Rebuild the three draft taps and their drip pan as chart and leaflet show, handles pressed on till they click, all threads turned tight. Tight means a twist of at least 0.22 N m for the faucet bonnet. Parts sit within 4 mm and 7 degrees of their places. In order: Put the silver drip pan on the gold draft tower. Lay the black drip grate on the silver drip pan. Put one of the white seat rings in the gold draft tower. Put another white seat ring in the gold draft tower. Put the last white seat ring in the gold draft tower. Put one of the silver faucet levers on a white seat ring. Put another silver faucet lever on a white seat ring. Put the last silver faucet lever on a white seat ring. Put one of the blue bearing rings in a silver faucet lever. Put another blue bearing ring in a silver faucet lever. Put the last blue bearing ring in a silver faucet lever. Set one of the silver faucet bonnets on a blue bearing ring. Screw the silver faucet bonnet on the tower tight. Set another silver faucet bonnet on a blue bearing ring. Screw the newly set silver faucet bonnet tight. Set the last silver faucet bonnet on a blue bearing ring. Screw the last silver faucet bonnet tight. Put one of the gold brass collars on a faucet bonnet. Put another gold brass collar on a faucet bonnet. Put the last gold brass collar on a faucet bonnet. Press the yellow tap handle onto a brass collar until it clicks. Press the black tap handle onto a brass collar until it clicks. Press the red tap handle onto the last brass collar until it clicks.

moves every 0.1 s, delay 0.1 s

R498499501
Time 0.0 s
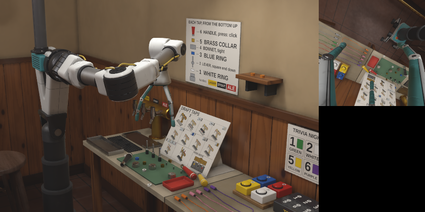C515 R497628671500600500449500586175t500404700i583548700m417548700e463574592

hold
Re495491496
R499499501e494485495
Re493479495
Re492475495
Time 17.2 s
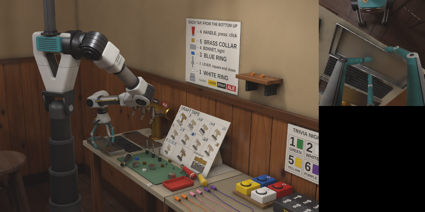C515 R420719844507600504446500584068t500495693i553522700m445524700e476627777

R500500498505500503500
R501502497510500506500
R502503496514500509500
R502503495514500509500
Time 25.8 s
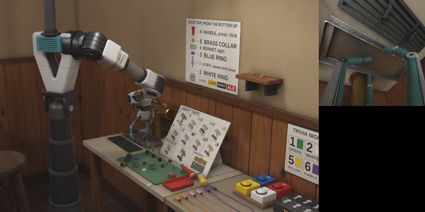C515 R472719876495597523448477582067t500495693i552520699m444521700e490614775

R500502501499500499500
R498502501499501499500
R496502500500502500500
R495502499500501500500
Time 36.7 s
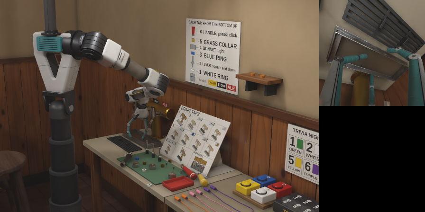C515 R469715870495597523447478582085t500477699i553530699m445532699e495612770

R466484468t500509500i489494500m511494500e510498481
R477489480t500505500i489494500m511494500
Rt500502500i489494500m511494500
Ri490494500m510494500
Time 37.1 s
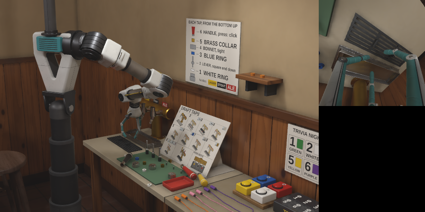C515 R459710859495597523447478582062t500486699i541524699m456525699e498612762

Ri490494500m510494500
Ri490494500m510494500
Ri490494500m510494500
R498499500500501500500t500486500i495497500m508496500
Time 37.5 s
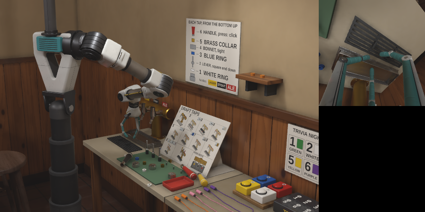C515 R458710858495597523447478582043t500486699i529517699m468518699e498612762

R495498500500507500500t500481500i503502500m500501500
R491498499499515501500t500478500i510506500m492504500
R487498499499521501500t500482500i514508500m487507500
R486498499498524502500t500483500i515509500m485508500
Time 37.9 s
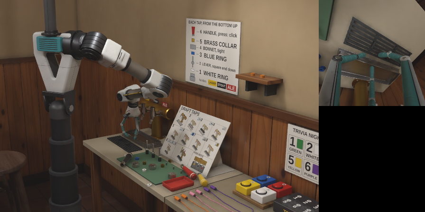C515 R457709858496597523453478586052t500468700i528516699m472517700e497613762

R486497500498524502500t500483500i516509500m485509500
R486497500498524502500t500483500i516509500m484509500
R486498499498524501500t500483500i516509500m484509500
R486497500498524501500t500483500i515509500m484509500
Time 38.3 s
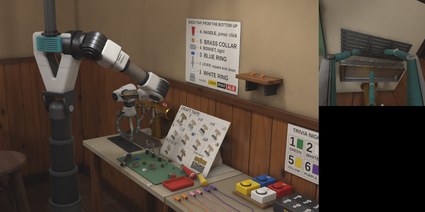C515 R453709858500598521480479596096t500445700i547527699m453527700e494618764

R487498499498524501500t500484500i514508500m486508500
R487497500498524502500e489509506
R487498499498524502500
R486497500498524502500
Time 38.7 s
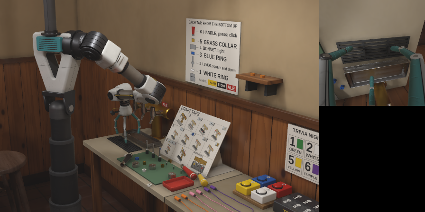C515 R449709858504598518509482598137t500425700i565538700m435537700e489622766

R486497500498524501500
R486497500498524501500
R487498500498524501500
R486498500499524502500
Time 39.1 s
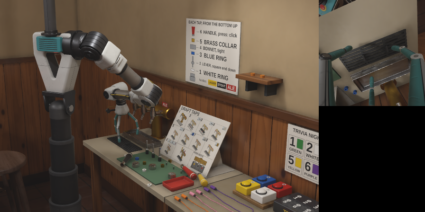C515 R445708858506599514537484592139t500424700i566538700m434538700e484626768

R487497500499524502500
R487497500498524501500e486508506
R487498500498524501500
R487497501498523501500
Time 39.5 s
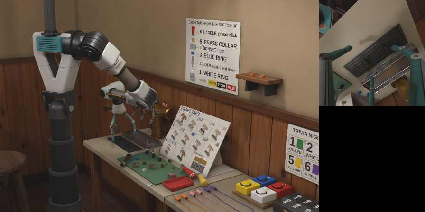C515 R441708858508599510562487578139t500424700i566538700m434538700e478630770

R487498500498523502500
R488497500498523502500
R490498499499517501500
R494498500
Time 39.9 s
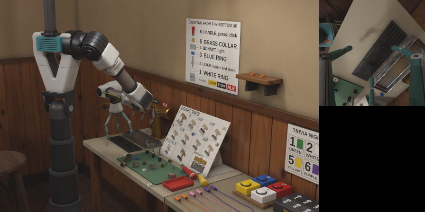C515 R437707858508600505581491558139t500424700i566538700m434538700e472633772

hold
hold
R499499499500500500500
hold
R499506500
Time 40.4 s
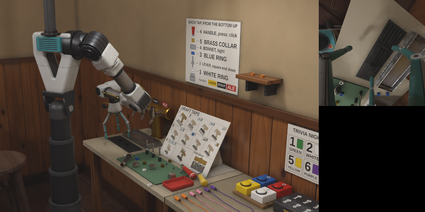C515 R436707857508600505585491551139t500424700i566538700m434538700e471634772

R500520501
R500531502
R501532502e494503500
R501525501
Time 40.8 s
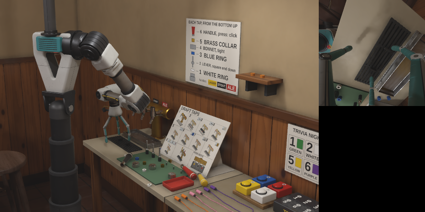C515 R436714858508600504585491551139t500424700i566538700m434538700e469635772

hold
R499505500
hold
Rt500504500i496497500m504498500
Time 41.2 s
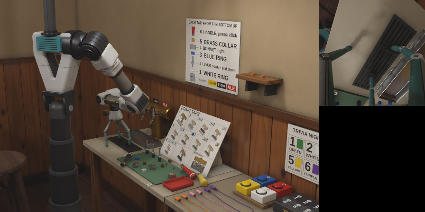C515 R437719858508600504585491551139t500424700i566538700m434538700e468635772

Rt500510500i491495500m508495500
Rt500511500i490494500m510495500
Rt500511500i489494500m510495500
Rt500511500i499500500m500501500
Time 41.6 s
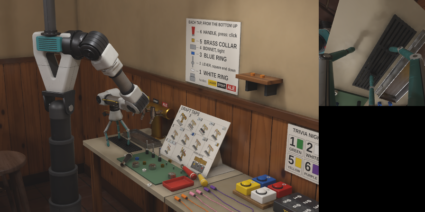C515 R436719858508600505585491551121t500434700i559533699m441534700e468635772

Rt500511500i500501500
Rt500511500m499502500
Rt500511500
Rt500512500
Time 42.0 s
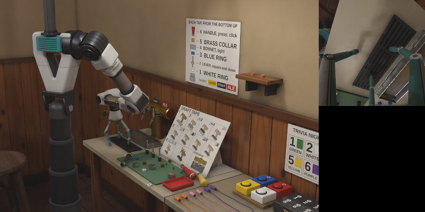C515 R436719858508600505585491551113t500448700i559534699m440534700e468635772

Rt500512500
Rt500512500
Rt500512500
Rt500513500
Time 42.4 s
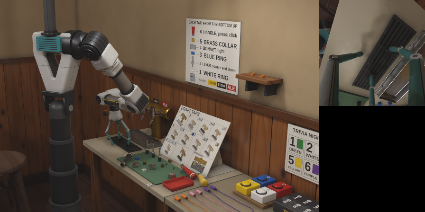C515 R436719858508600505585491551103t500464700i559534699m440535700e468635772

Rt500513500
Rt500513500
Ri498500500m501500500
Rt500501499i492496501m507496501
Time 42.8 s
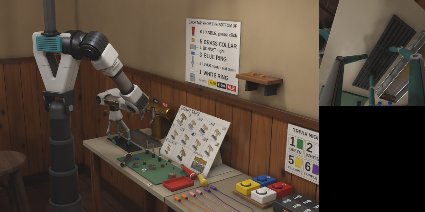C515 R436719858508600505585491551092t500481700i559534699m440535700e468635772

Rt500502497i486493501m513493501
Rt500506496i481490500m518490500
R499499499i482491500m518491500
hold
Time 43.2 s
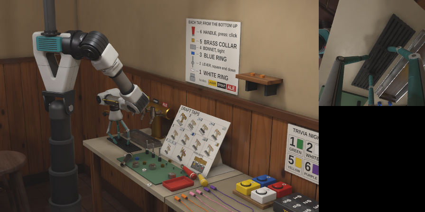C515 R437719858508600505585491551083t500486696i557529700m441529700e468635772

hold
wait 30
R499485500
R501472501
R509464507
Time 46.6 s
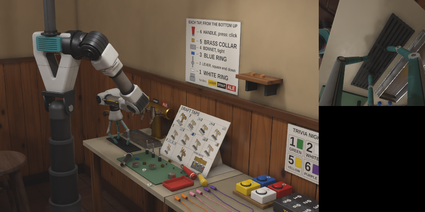C515 R436718858508600504585491551080t500488696i557527700m441528700e468635772

R518468513501500500500
R529479520501499501500
R536489525e513484511
R540496528502499501500e512484513
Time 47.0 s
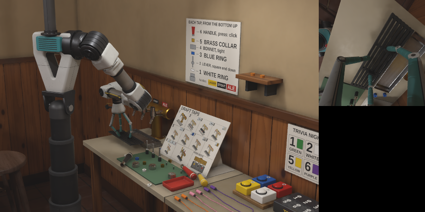C515 R442708862507600506585491551080t500488696i557526700m441527700e472632774

R541498529502499501500
R542499529503499501500
R540498528
R527499519502499500500
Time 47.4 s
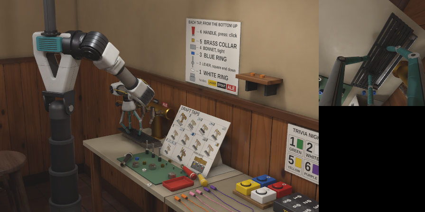C515 R456708872505600507585492552080t500488696i557526700m441527700e475627778

R513498510
hold
hold
hold
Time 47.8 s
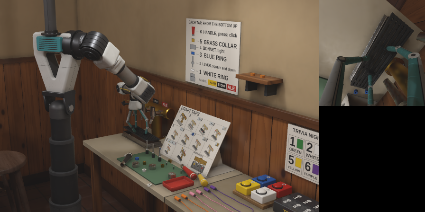C515 R463708877505600509584491553080t500488696i557526700m441527700e475624781

hold
hold
hold
R500502499
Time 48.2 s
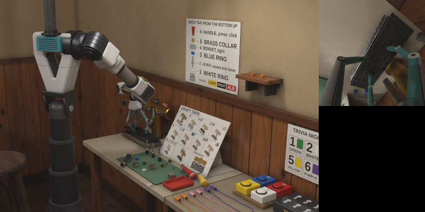C515 R463708877505599509584491553080t500488696i557526700m441527700e475624781

R501506500500499500500
R501509500
R500508500500498500500
R499506498
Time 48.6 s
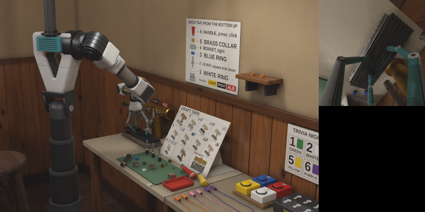C515 R464710877505600509584491554080t500488696i557526700m441527700e475625781

R499504496
R499504496499500499500
R499504498498500498500
R498505500497500498500
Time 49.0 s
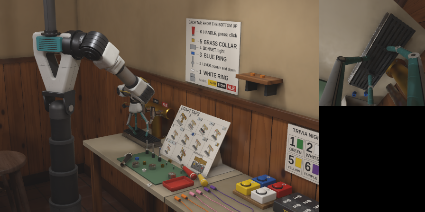C515 R464712877505599509583491555080t500488696i557526700m441527700e475625781

R498505500497500498500
hold
R499503499
hold
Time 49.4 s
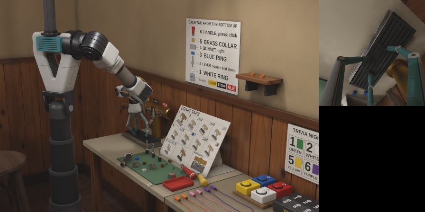C515 R464713877508600505583490555080t500488696i557526700m442527699e472625783

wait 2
R500502499
R500502500
R500502501
R499502501499501501500
R498502500
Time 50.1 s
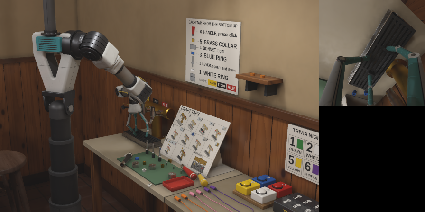C515 R464713877508600506583490555080t500488696i557525699m441526699e472625784

R497502499
R498502498500499501500
R498502497
Rm518497501
